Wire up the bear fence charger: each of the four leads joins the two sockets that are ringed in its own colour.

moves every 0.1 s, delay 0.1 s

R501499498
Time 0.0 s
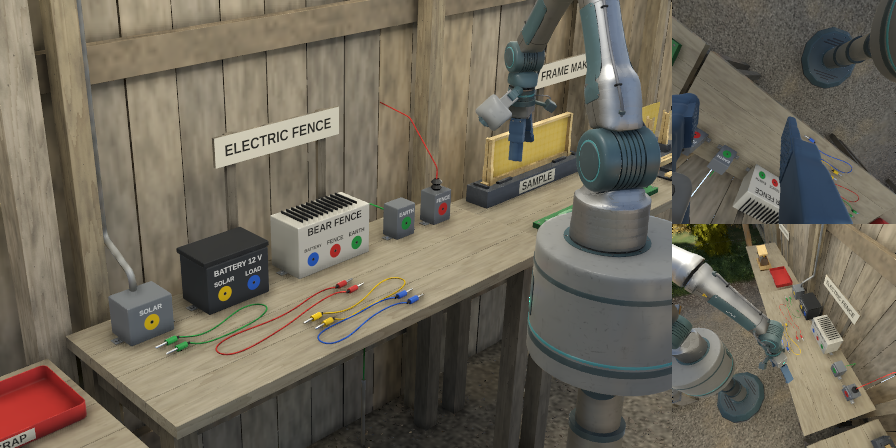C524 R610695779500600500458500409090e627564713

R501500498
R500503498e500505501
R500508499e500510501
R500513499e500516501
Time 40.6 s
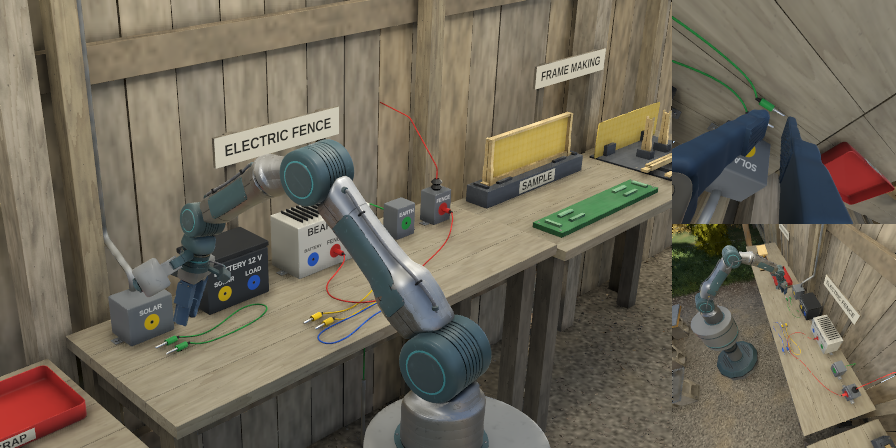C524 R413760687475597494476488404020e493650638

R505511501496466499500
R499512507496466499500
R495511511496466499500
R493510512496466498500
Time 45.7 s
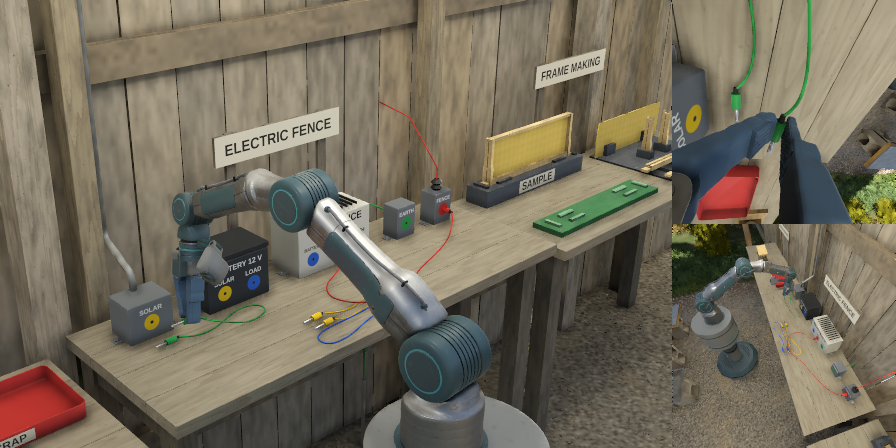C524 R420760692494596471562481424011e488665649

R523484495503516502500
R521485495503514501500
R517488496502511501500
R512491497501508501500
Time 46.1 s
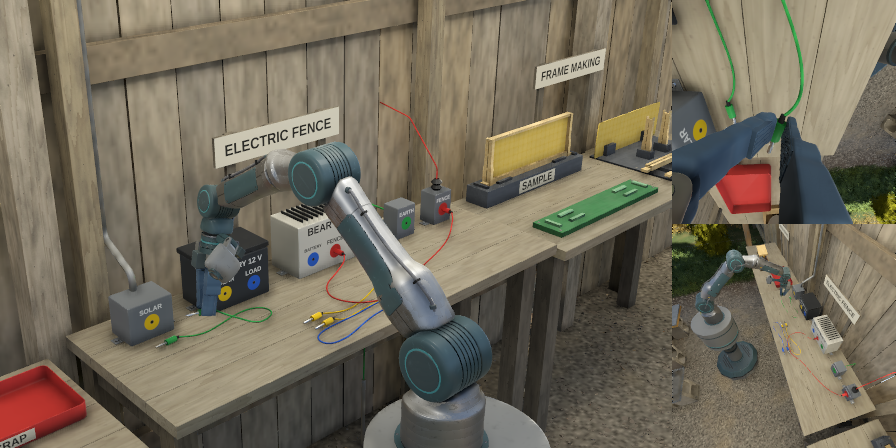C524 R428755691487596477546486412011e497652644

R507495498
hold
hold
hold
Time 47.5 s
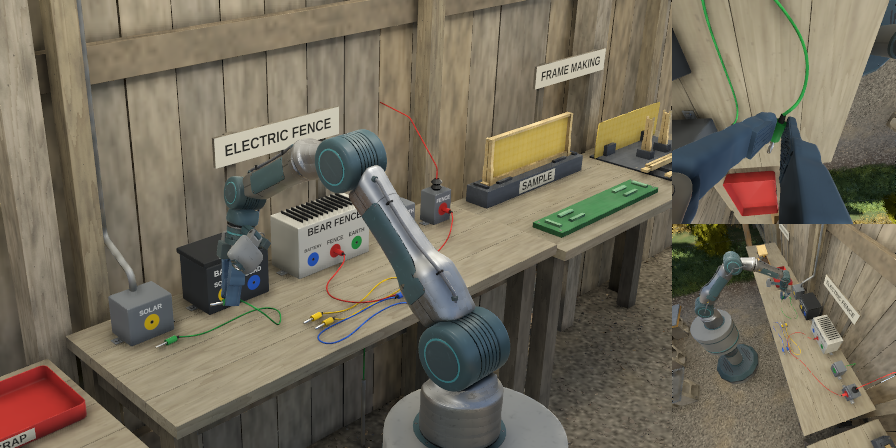C524 R443754702486596478543486411011e514650657

B475440500
R501499499 B473435500
B472433500
B471431500
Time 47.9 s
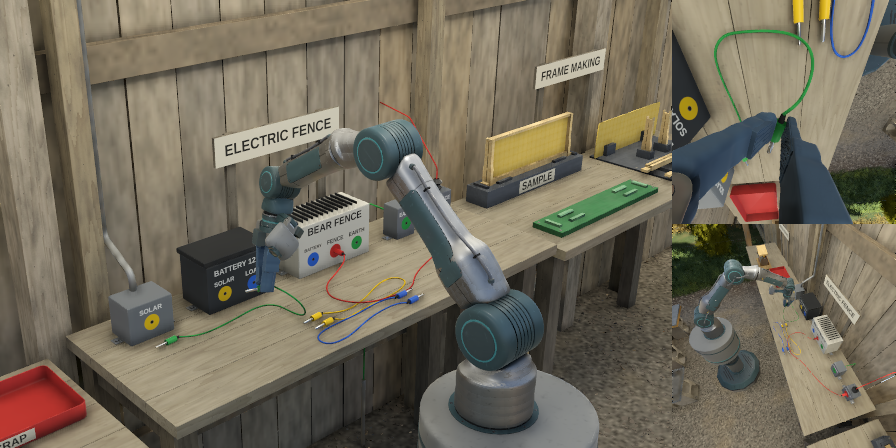C524 R463754720486596478543486411011e534650676

B471432500
B472433500
B473436500
B475439500
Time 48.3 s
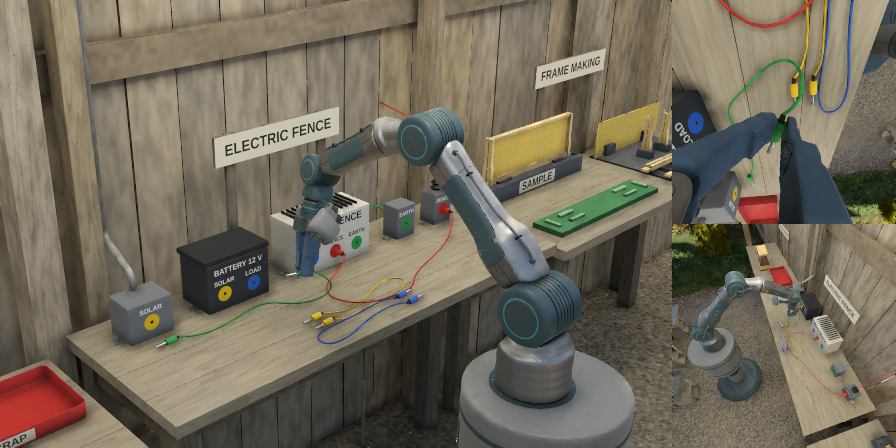C524 R485754740486596478543486411011e556650696

B477444500
B479450500
B482457500
B485465500
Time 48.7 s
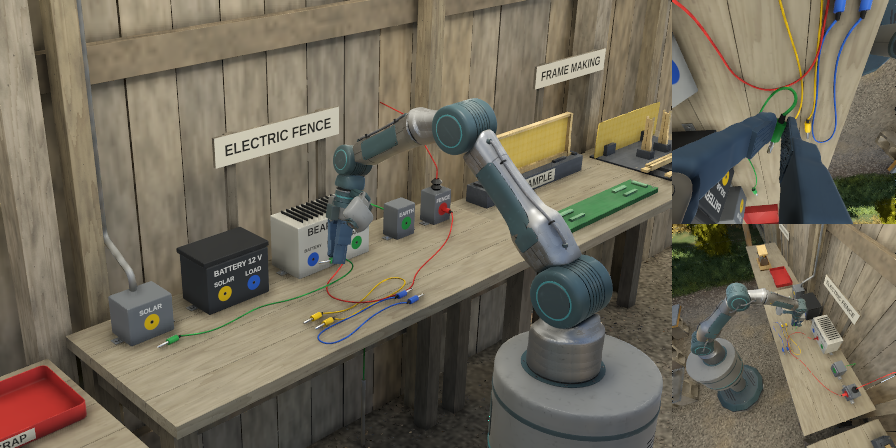C524 R503754757486596478543486411011e573650711

B489473500
B493482500
B497492500
hold
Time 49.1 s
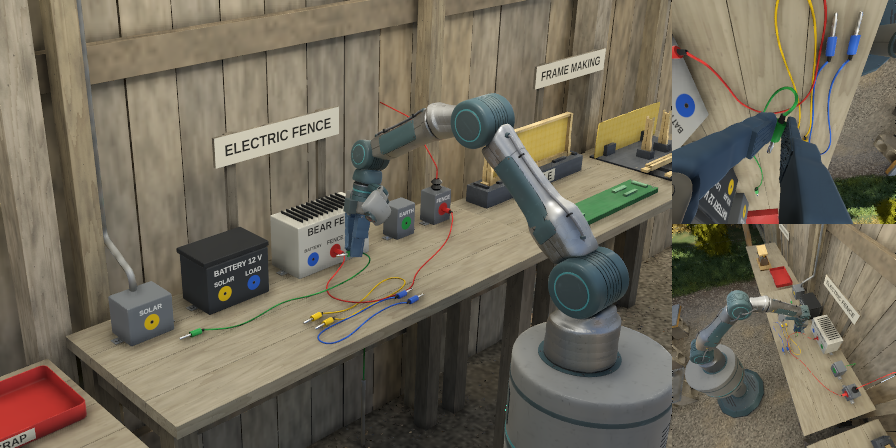C524 R511754764485596478543486411011e580650717

hold
B500500500
hold
R506498499500501500500
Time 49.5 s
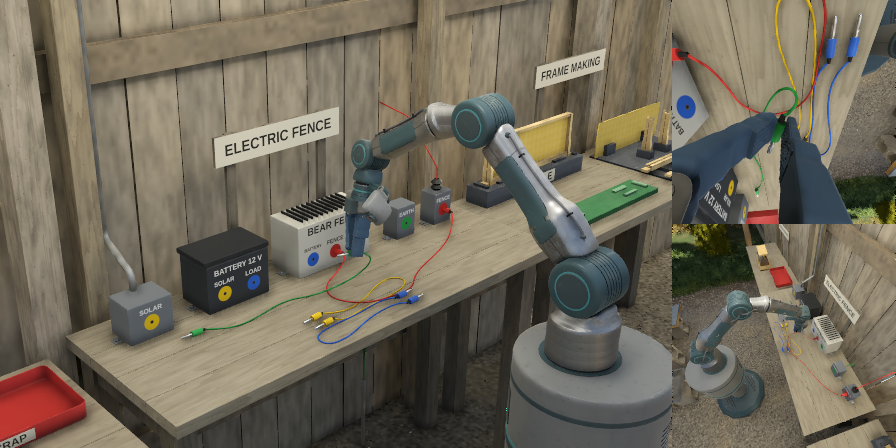C524 R511754764486596478543486411011e580650717

R517499495500504500500
R532499494501508501500
R548499495501514501500
R557499499501518500500
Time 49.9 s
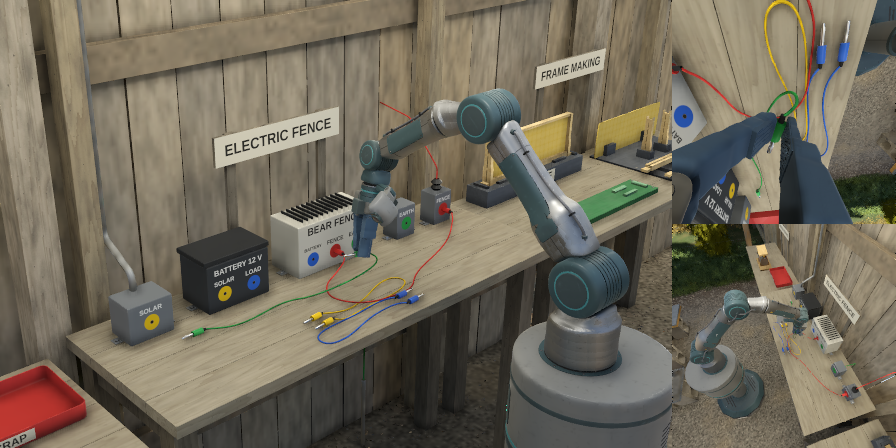C524 R520754763483596480536487408011e587643714

R560501504501521500500
R560502510502522499500
R559503517502524499500
R556504524502525499500
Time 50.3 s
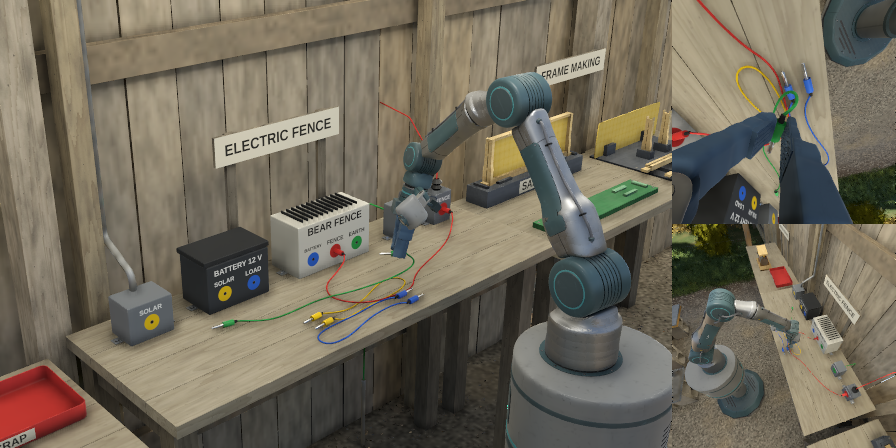C524 R544755766477597487507489401011e601635711

R552506532502526499500
R548507538502526499500
R542508544502526499500
R535509550502525499500
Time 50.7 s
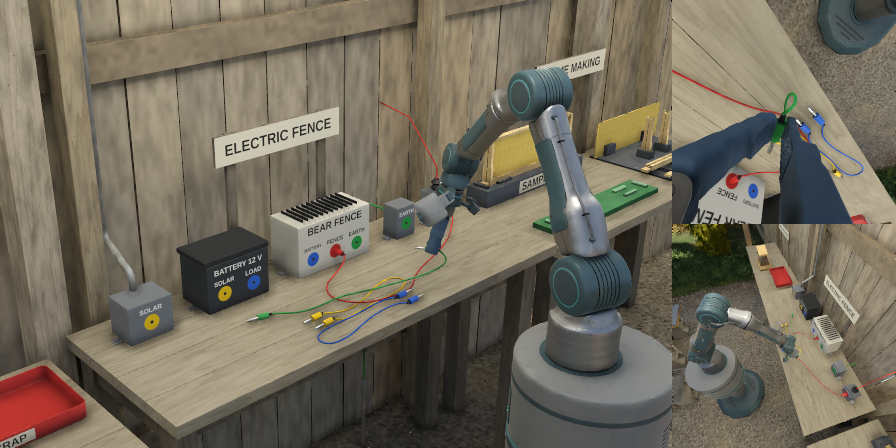C524 R564758780475597498470490405011e610635715

R527511555502524498500
R518512558503523498500
R507512560503521499500
R497512560502517499500
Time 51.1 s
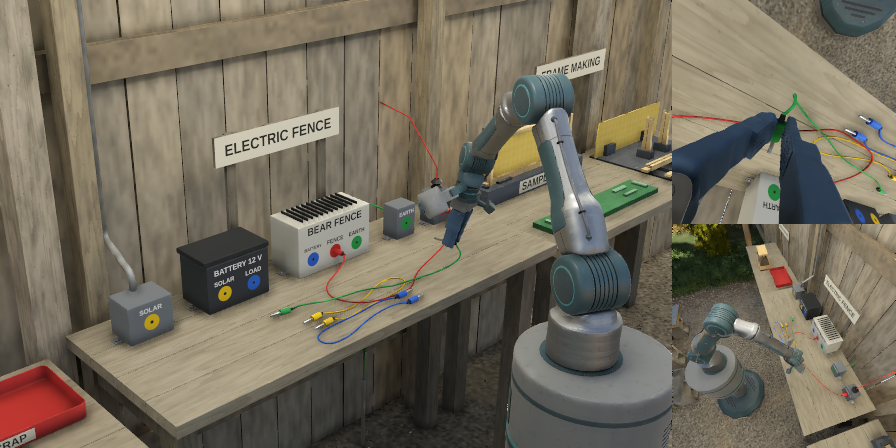C524 R574763802478597508440493420011e611644728

R488513559502512499500
R481513557502507499500
R474512552502503500500
R471511545
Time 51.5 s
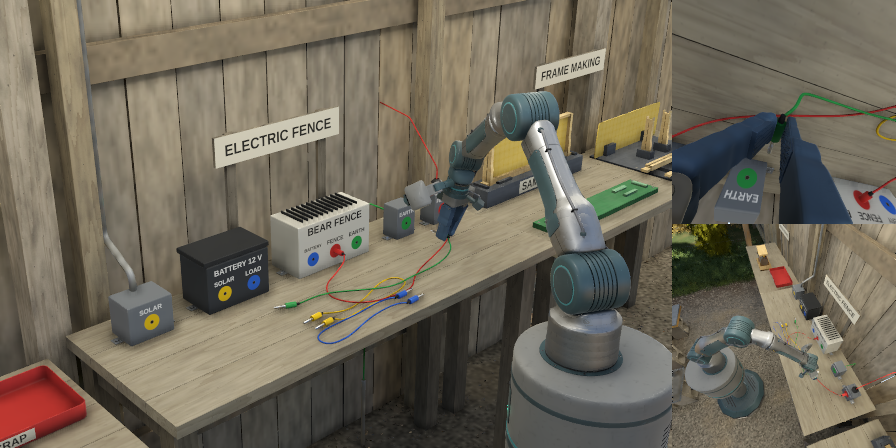C524 R569769826481598511429494430011e606661742

R474508534
R480505522
R489501509
R496499502
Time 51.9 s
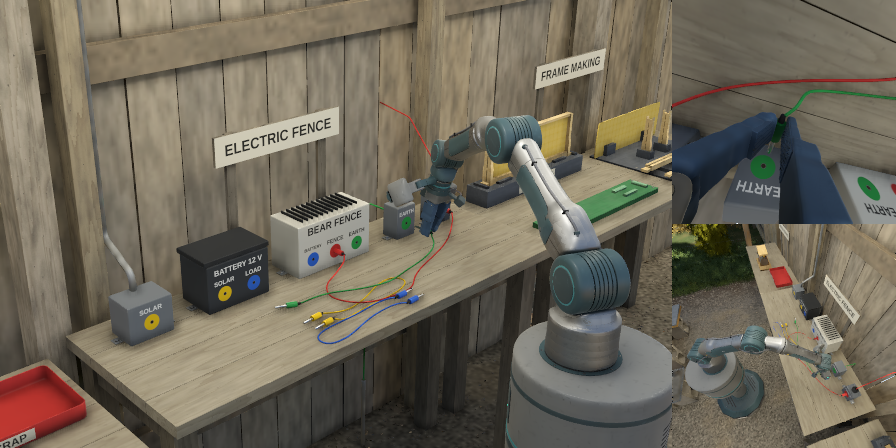C524 R559773839481597512429495430011e601673748

hold
hold
hold
hold
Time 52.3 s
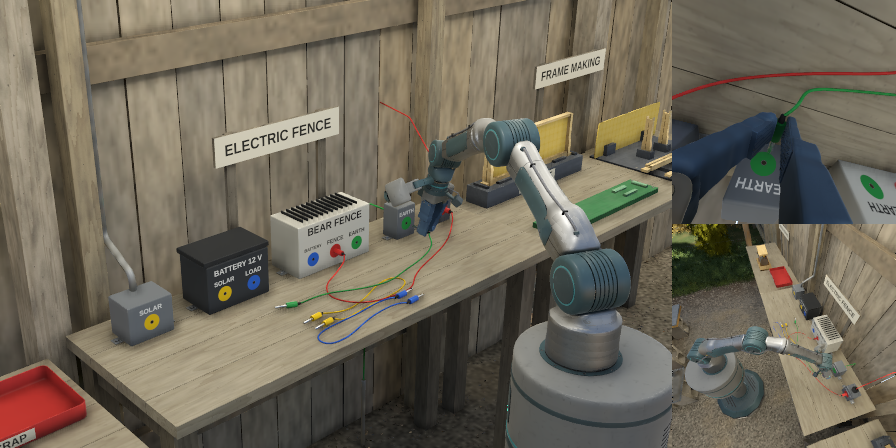C524 R559773839480597513429495430011e601673748

R500498499
R500498500
hold
R500498499
hold
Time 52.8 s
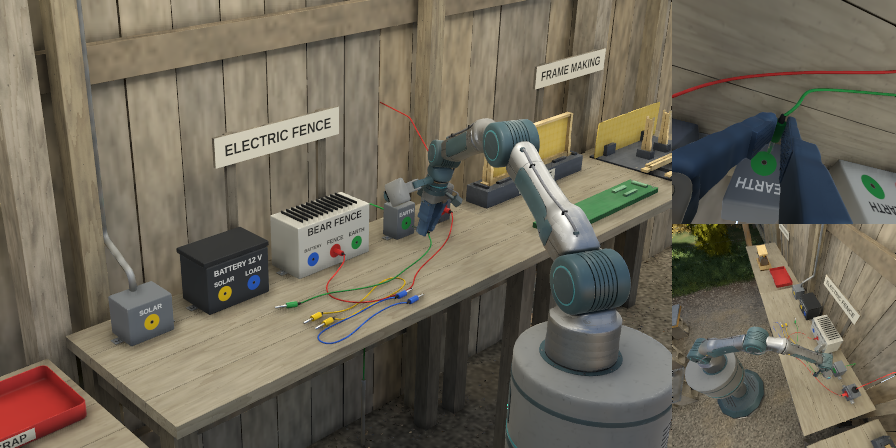C524 R559773840480597513429495430011e601673748

hold
R498498502
R495498506500501500500
R493498509
R492498509500500499500
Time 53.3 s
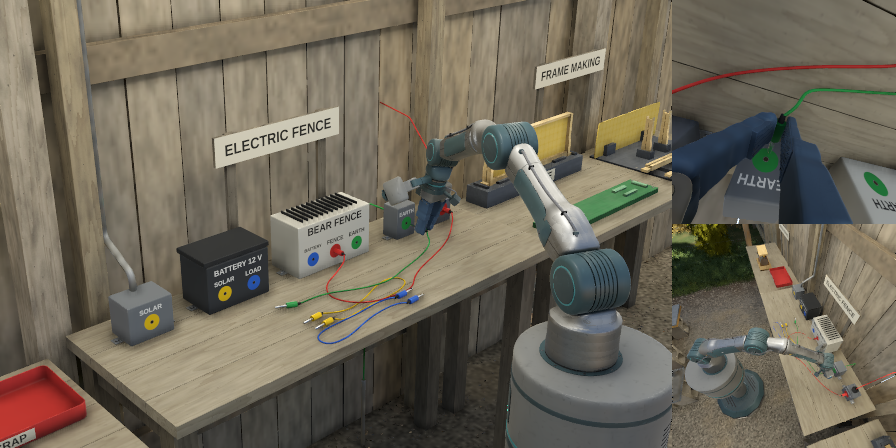C524 R557772842481597512428495431011e600677750

R492498509
R491499508
R491498509
R492498509
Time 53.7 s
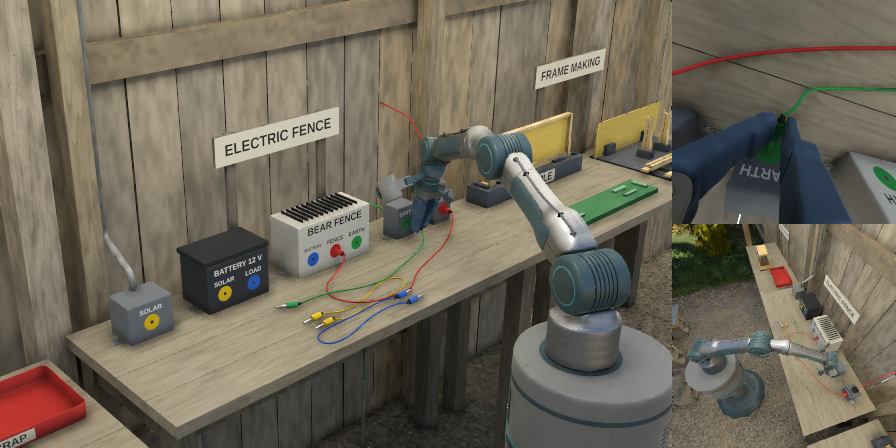C524 R553772846482598512428495430011e598684752

R492498509
R491498510
R491498511
R490498511
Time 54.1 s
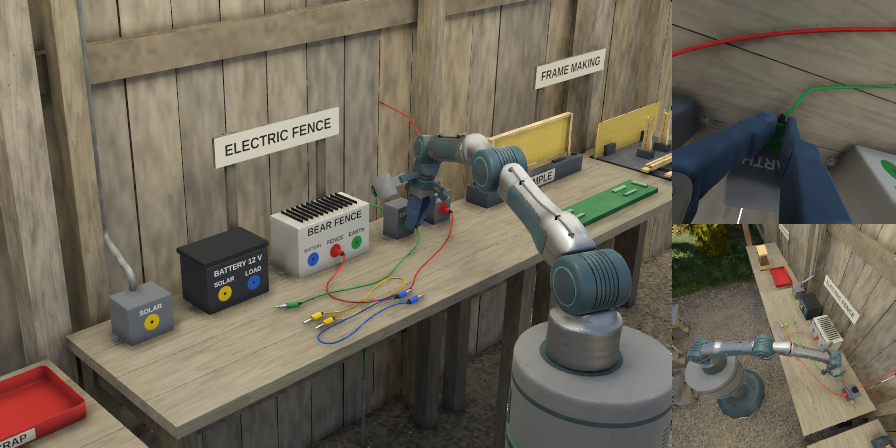C524 R550772850482598511428495430011e596695755

R493498508
R494498507
hold
hold
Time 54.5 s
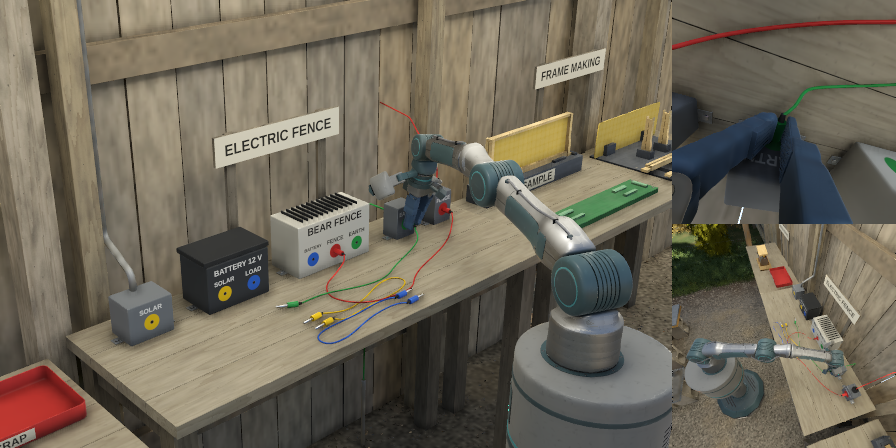C524 R550772850483598510428494431011e595702756

R497498504
R500498500503500502510
R500498499502500502509
hold
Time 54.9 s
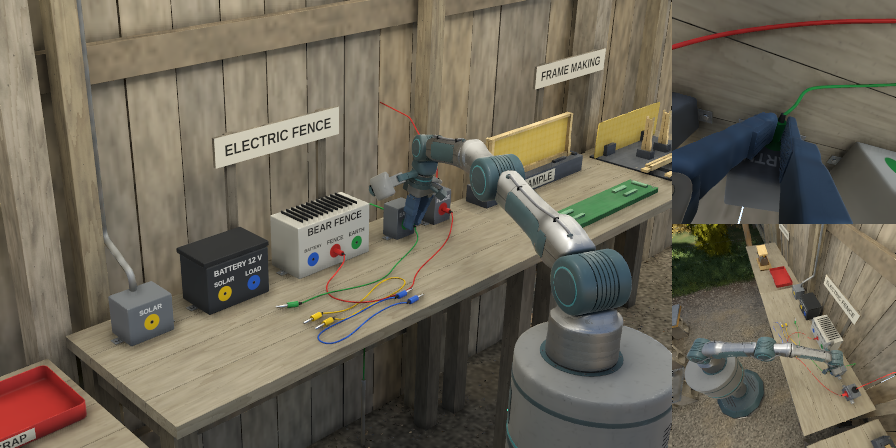C524 R550772850482598511428495431013e596696755

hold
R503496500
R506486496
R506475489501499500500
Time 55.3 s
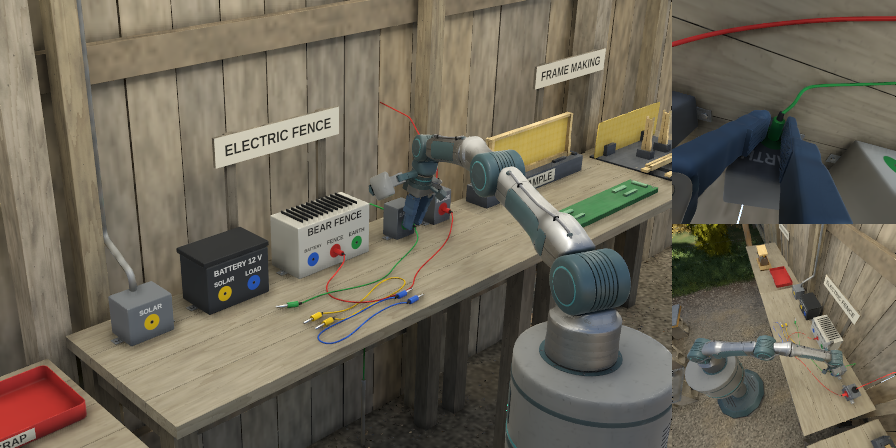C524 R550771850481598512428494431020e596692754

R493469472500495501500
R476473458499490501500
R462481449498486502500
R457488446497484502500
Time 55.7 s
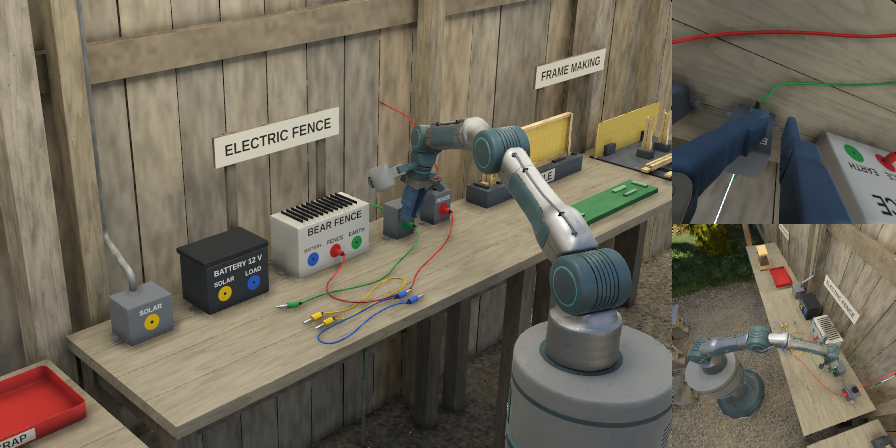C524 R542761836478597509437493423020e594674746

R456493446496482502500
R456495445496480502500
R456497445495479502500
R456497445495479502500
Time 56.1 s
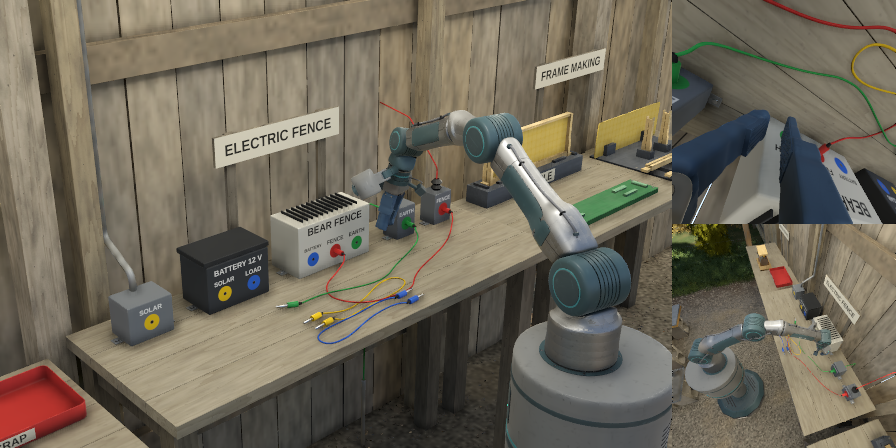C524 R524759814475597498460487409020e587666738

R455499446495478502500
R455501446495478501500
R455502447495478501500
R456503446495478501500
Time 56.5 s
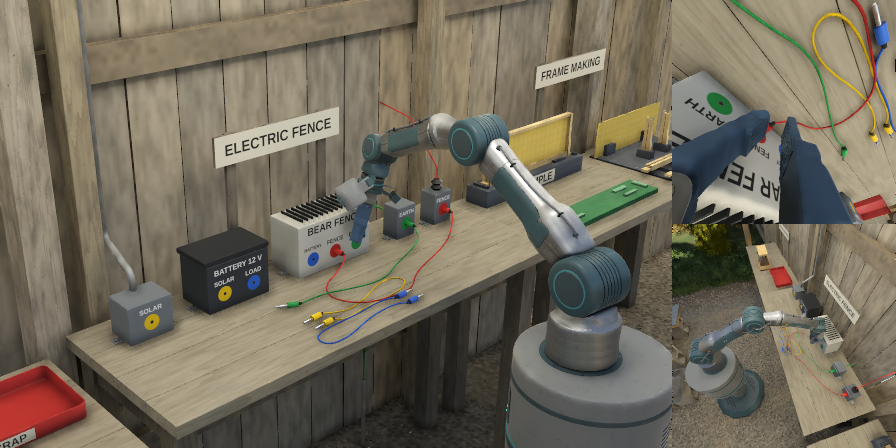C524 R506760792476596484490481402020e577667732

R456504446495479501500
R457504447495479500500
R457506447495480499500
R457508448495481499500
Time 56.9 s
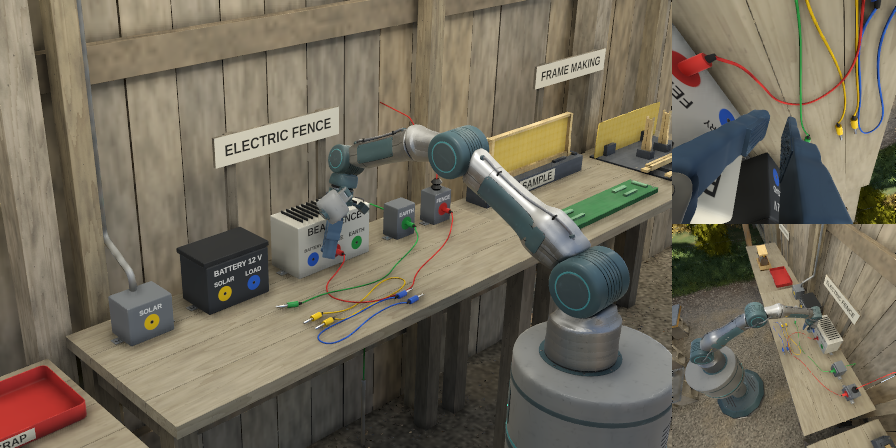C524 R488762771484594471519475405020e565674726

R458511448496483500500
R461513451497486500500
R469512461498490500500
R478511472498493500500
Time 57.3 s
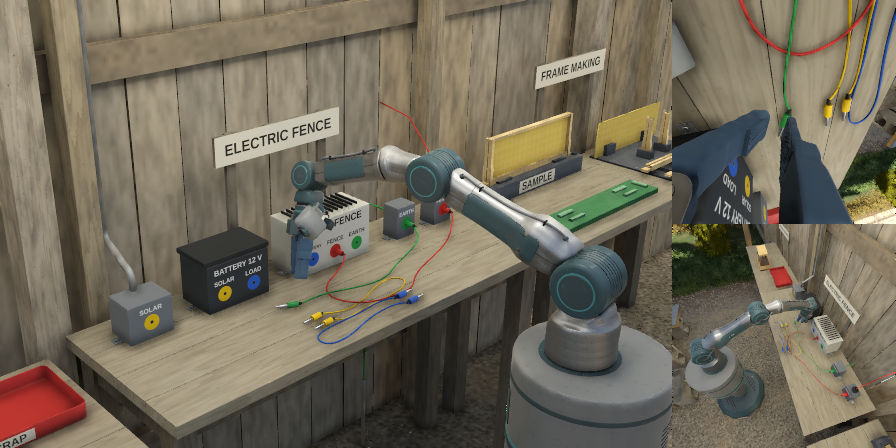C524 R473768752491593465537470412020e554686720

R490507486
R497502494
hold
R502498499500500500500
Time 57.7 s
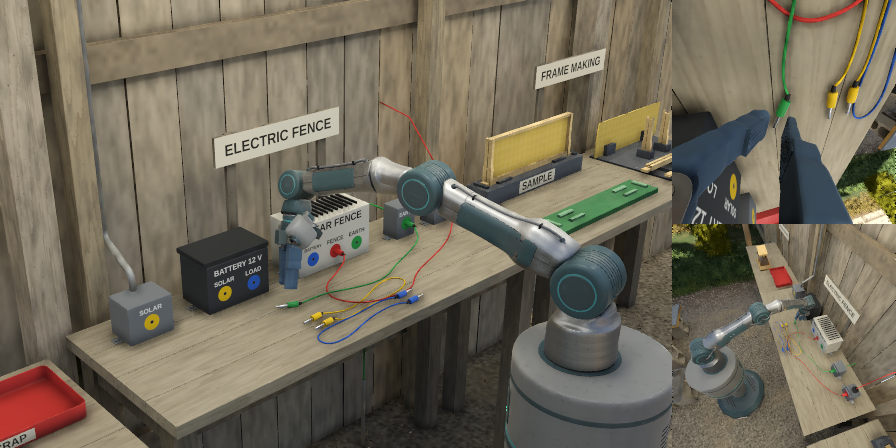C524 R469769748492593463540469414020e551689719

hold
R501499499
hold
hold
hold
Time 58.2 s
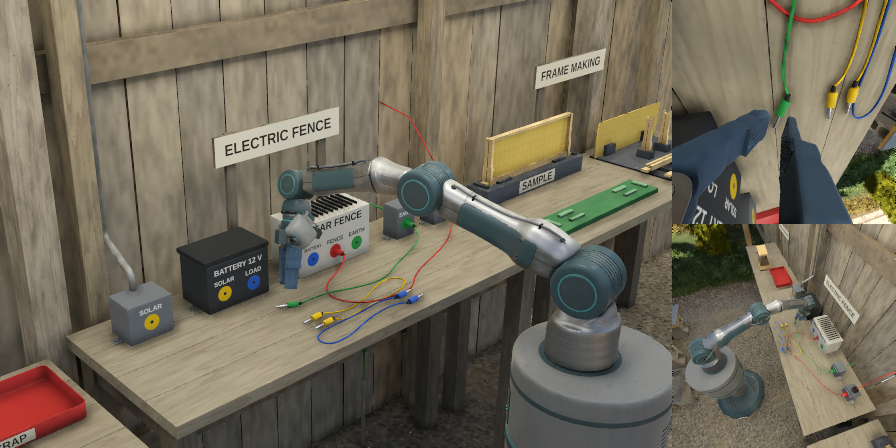C524 R470770748493593463540469414020e551690719

hold
R502499498
R503499498
hold
hold
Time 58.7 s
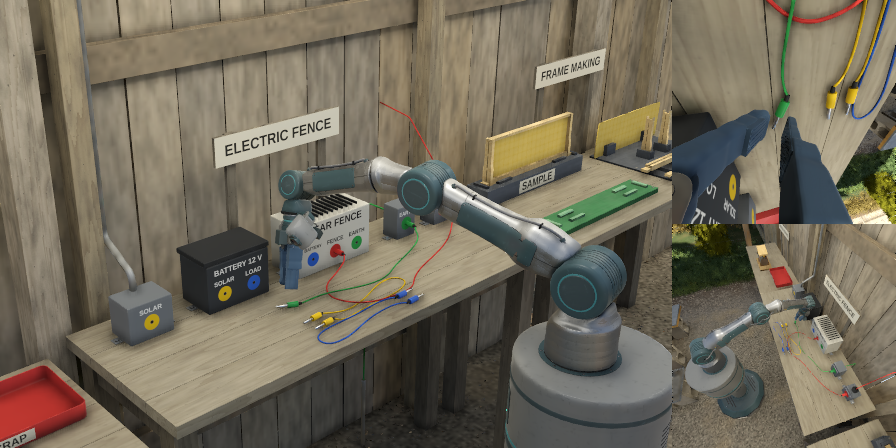C524 R470770748493593463540469414020e551689719

hold
R505505496499505500500
R508512493498510499500
R510517493497510499500
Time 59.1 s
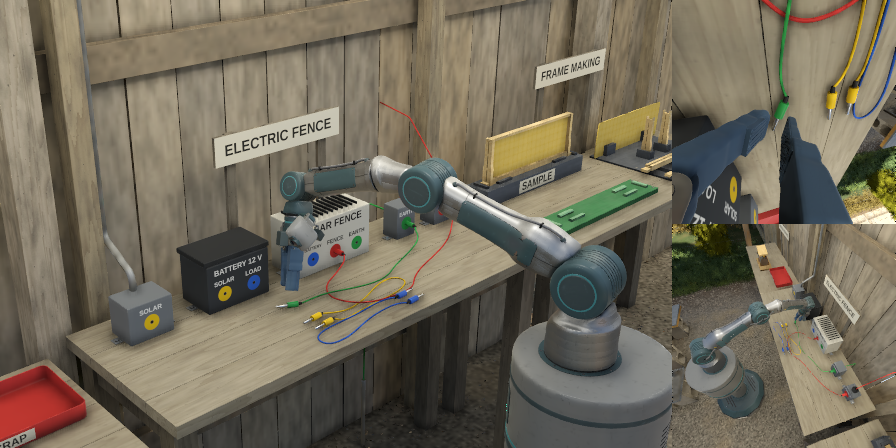C524 R471772747491592463534468412020e553686719

R507518494498507500500
R504516494
R501512494500501500497
R500508495
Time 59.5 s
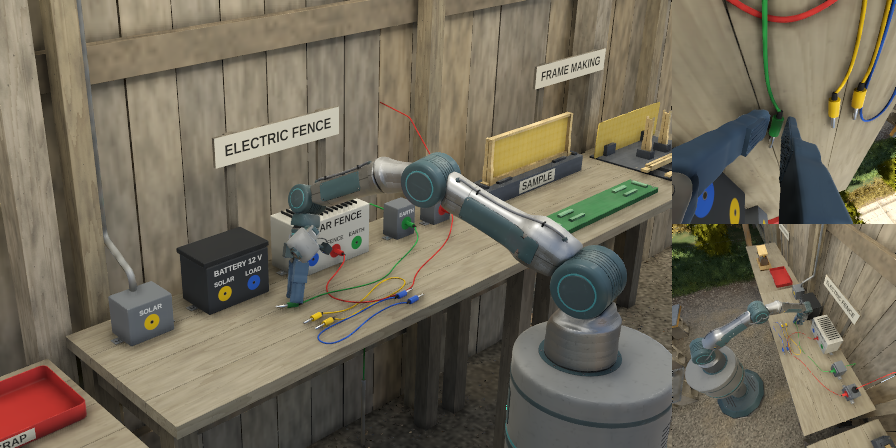C524 R473779745489592461529466410020e553685719

R500507498500500500494
R500504498
R501503498
hold
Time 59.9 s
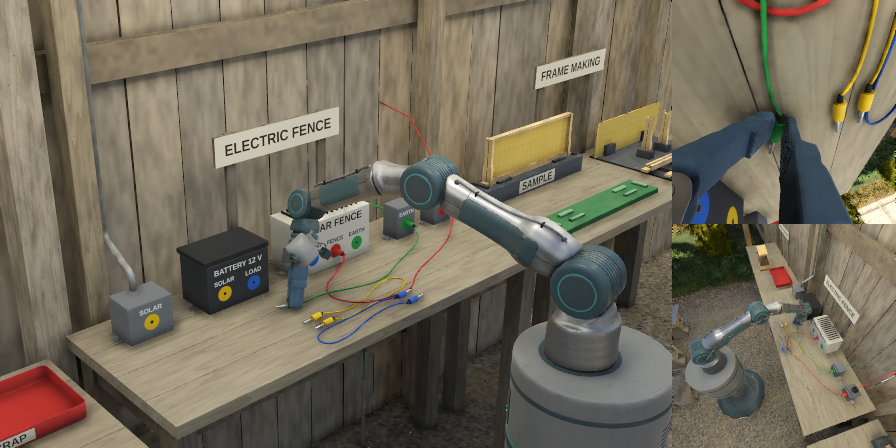C524 R473781745488592461528466410013e553686719

hold
R501502498500500500495
hold
R501501498
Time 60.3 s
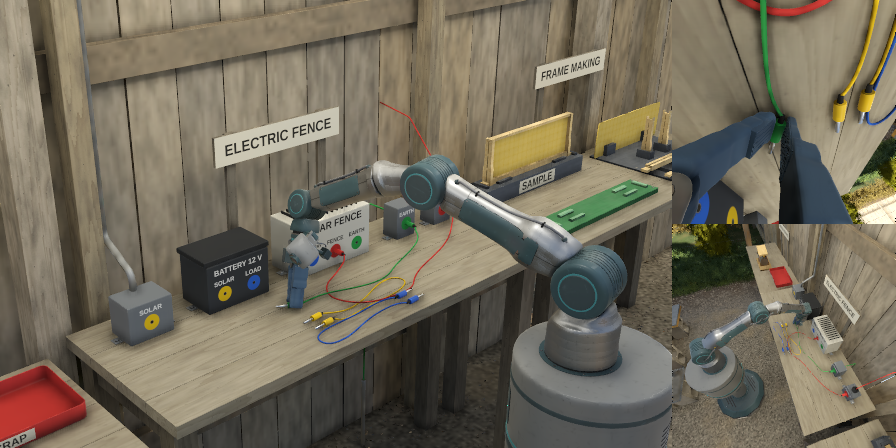C524 R473781745488592462528466410012e553686719

R501496498
R501490498500500500490
R501479498
R501471498
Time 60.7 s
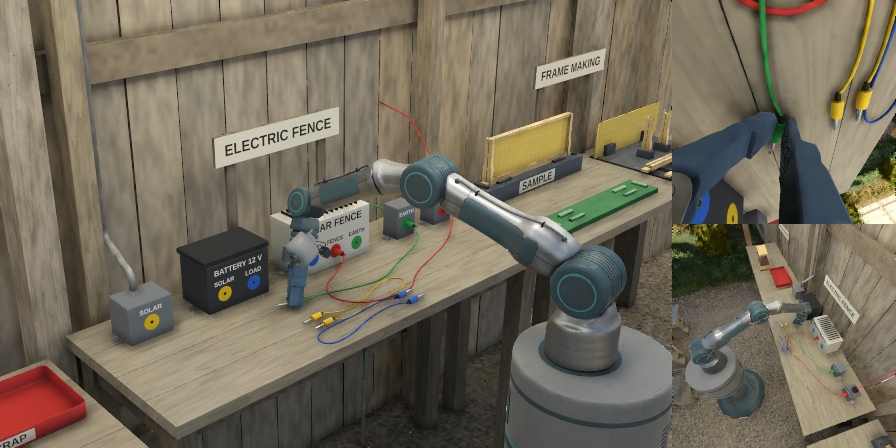C524 R473778745488592462528466410012e553684718

R501471499
R501478499
R501487499
hold
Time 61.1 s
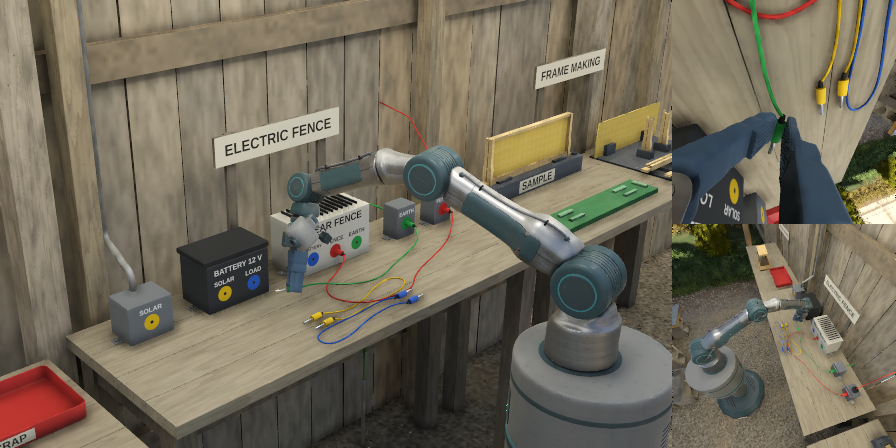C524 R473769745488592462528466410012e554680717

hold
hold
R508491506501503500500
R516484514502507501500
R527478526503512501500
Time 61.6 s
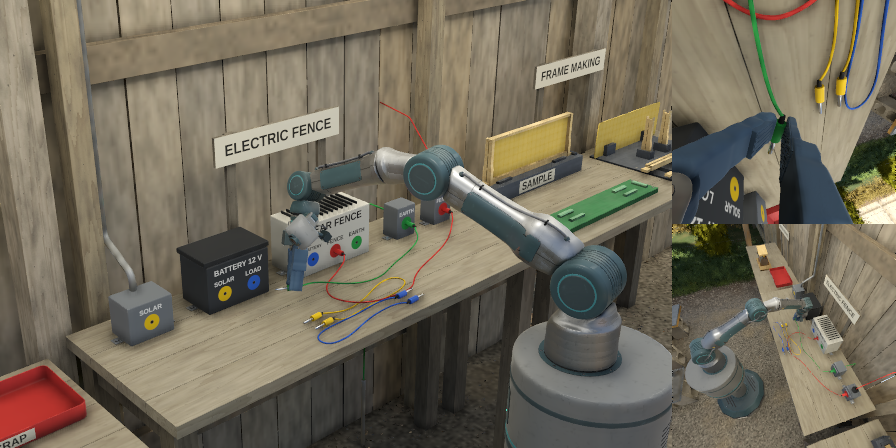C524 R474767746488592463526467409012e557676718

R536480533504517501500
R542483538506521500500
R545487539507524500500
R545492541507525499500
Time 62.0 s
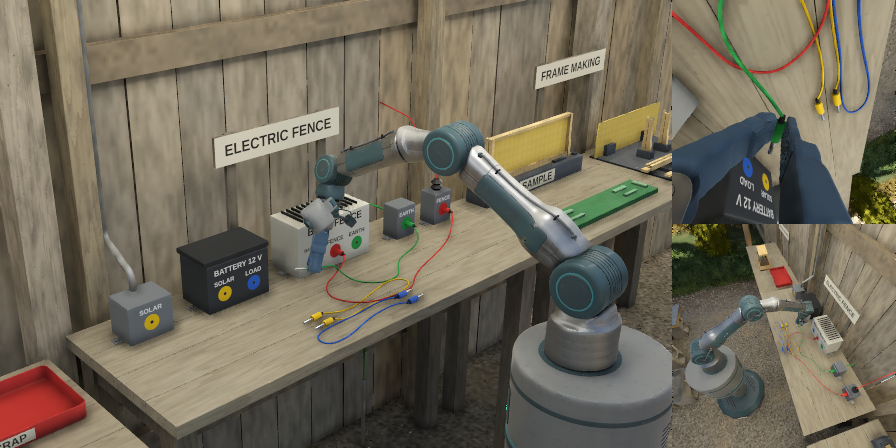C524 R489760760478594473503473404012e570661720

R545496542508526499500
R544501543508526498500
R543503544508526498500
R541508546507526497500
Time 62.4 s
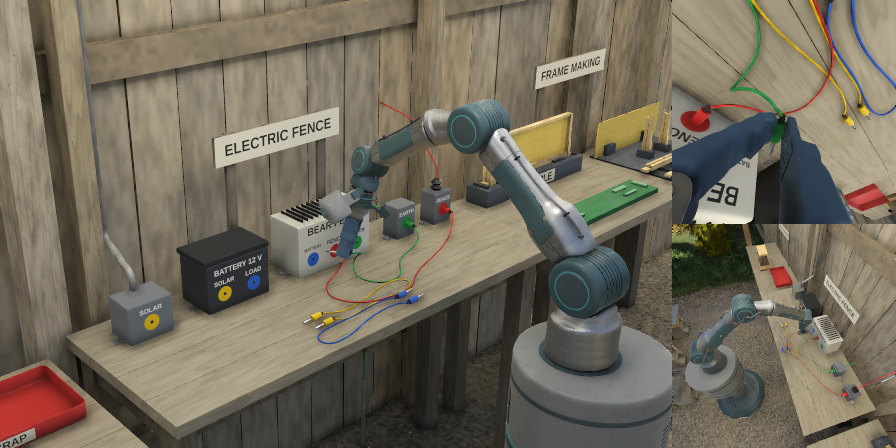C524 R507760778473596492467482407012e581653721

R538513546506525496500
R531519546505522496500
R523522544505519497500
R514522535504514497500
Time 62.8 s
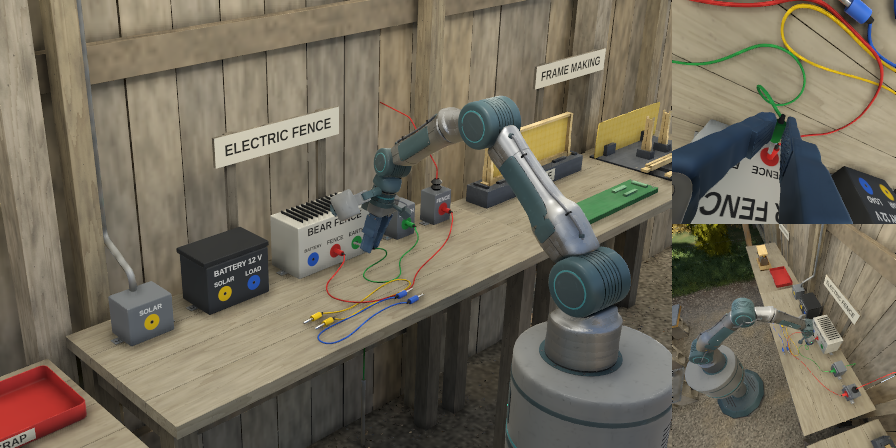C524 R521766797477597507438491422012e584657728

R506517524503509498500
R501509512
hold
R500499498501500500500
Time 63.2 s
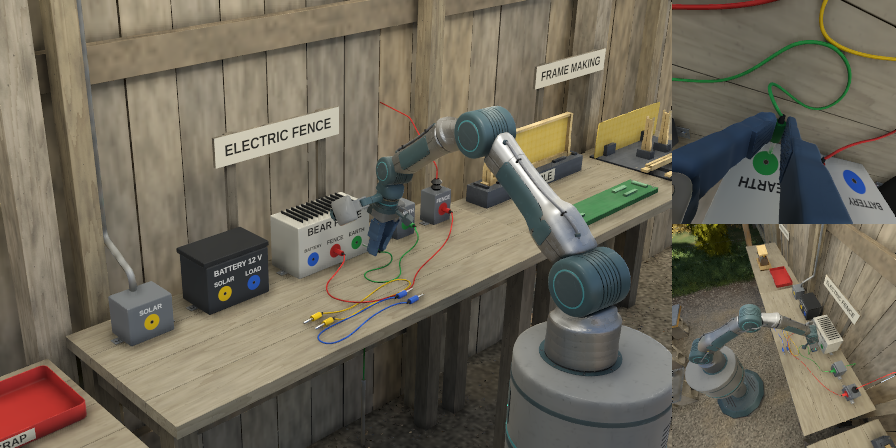C524 R523773807480597512429494430012e583661731

R500498498
hold
hold
R497499502499501499500
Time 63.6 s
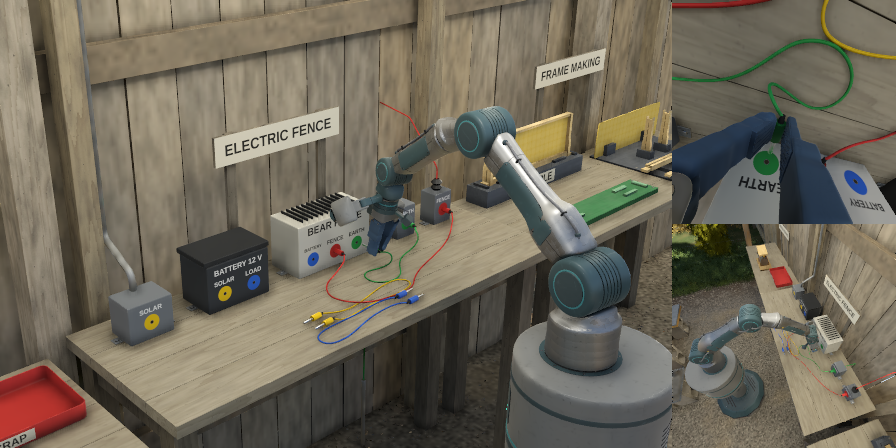C524 R523773807480597513429495430012e583661731

R493498505
R491498507499501499500
R492498507
R492498508
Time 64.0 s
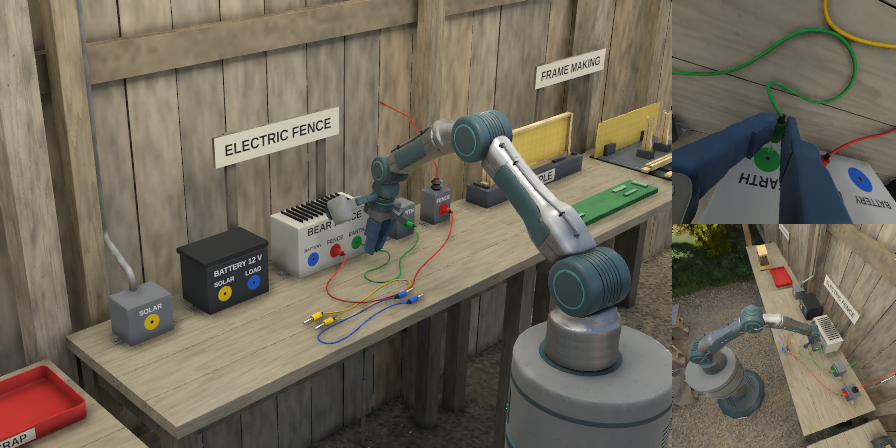C524 R520773809482598511428495431012e581666733

R492498508500500500500
R492498509
R492498509
R492498509
